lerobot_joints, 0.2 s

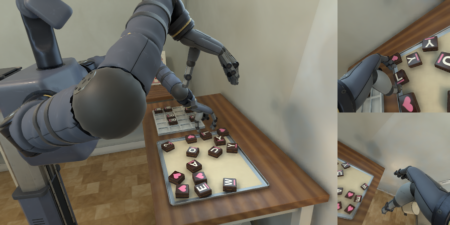R joints 115 42 -76 111 -96 98 -113, 489 -141 408, 0 0 -100, 100 0 0, 96, tips 15 -12 123, 21 106 124, 4 106 125, -13 107 122, -28 104 102. L joints 96 53 -120 113 42 -63 95, 543 260 55, 0 0 -100, -96 -28 0, 53, tips 15 -13 124, 24 -81 125, 7 -81 125, -10 -41 66, -21 -39 59. Torso joints 720. Camera 374 -742 601, 1 91 -41, 99 -5 -10
{"right_j1.pos": 115.4, "right_j2.pos": 42.1, "right_j3.pos": -76.3, "right_j4.pos": 110.8, "right_j5.pos": -96.0, "right_j6.pos": 98.5, "right_j7.pos": -112.7, "right_grip.pos": 100, "right_thumb_x.pos": 14.9, "right_thumb_y.pos": -12.0, "right_thumb_z.pos": 123.1, "right_index_x.pos": 21.1, "right_index_y.pos": 105.6, "right_index_z.pos": 124.2, "right_middle_x.pos": 3.9, "right_middle_y.pos": 106.3, "right_middle_z.pos": 125.3, "right_ring_x.pos": -12.6, "right_ring_y.pos": 106.7, "right_ring_z.pos": 121.6, "right_little_x.pos": -28.2, "right_little_y.pos": 104.4, "right_little_z.pos": 102.2, "left_j1.pos": 95.6, "left_j2.pos": 53.0, "left_j3.pos": -120.0, "left_j4.pos": 112.7, "left_j5.pos": 41.6, "left_j6.pos": -62.6, "left_j7.pos": 95.3, "left_grip.pos": 55, "left_thumb_x.pos": 14.9, "left_thumb_y.pos": -12.7, "left_thumb_z.pos": 124.1, "left_index_x.pos": 23.8, "left_index_y.pos": -80.6, "left_index_z.pos": 125.3, "left_middle_x.pos": 6.7, "left_middle_y.pos": -80.7, "left_middle_z.pos": 125.2, "left_ring_x.pos": -9.8, "left_ring_y.pos": -40.5, "left_ring_z.pos": 66.1, "left_little_x.pos": -21.2, "left_little_y.pos": -39.3, "left_little_z.pos": 59.3, "t1.pos": 720.4}

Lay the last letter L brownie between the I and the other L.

{"right_j1.pos": 115.4, "right_j2.pos": 42.1, "right_j3.pos": -76.3, "right_j4.pos": 110.8, "right_j5.pos": -96.0, "right_j6.pos": 98.5, "right_j7.pos": -112.7, "right_grip.pos": 100, "right_thumb_x.pos": 14.9, "right_thumb_y.pos": -12.0, "right_thumb_z.pos": 123.1, "right_index_x.pos": 21.1, "right_index_y.pos": 105.6, "right_index_z.pos": 124.3, "right_middle_x.pos": 3.9, "right_middle_y.pos": 106.3, "right_middle_z.pos": 125.3, "right_ring_x.pos": -12.6, "right_ring_y.pos": 106.7, "right_ring_z.pos": 121.6, "right_little_x.pos": -28.2, "right_little_y.pos": 104.3, "right_little_z.pos": 102.2, "left_j1.pos": 93.5, "left_j2.pos": 52.5, "left_j3.pos": -120.1, "left_j4.pos": 111.7, "left_j5.pos": 39.5, "left_j6.pos": -61.9, "left_j7.pos": 96.6, "left_grip.pos": 48, "left_thumb_x.pos": 14.9, "left_thumb_y.pos": -17.2, "left_thumb_z.pos": 124.1, "left_index_x.pos": 23.8, "left_index_y.pos": -78.1, "left_index_z.pos": 125.3, "left_middle_x.pos": 6.7, "left_middle_y.pos": -78.2, "left_middle_z.pos": 125.1, "left_ring_x.pos": -9.8, "left_ring_y.pos": -40.6, "left_ring_z.pos": 65.4, "left_little_x.pos": -20.9, "left_little_y.pos": -39.2, "left_little_z.pos": 59.3, "t1.pos": 720.3}
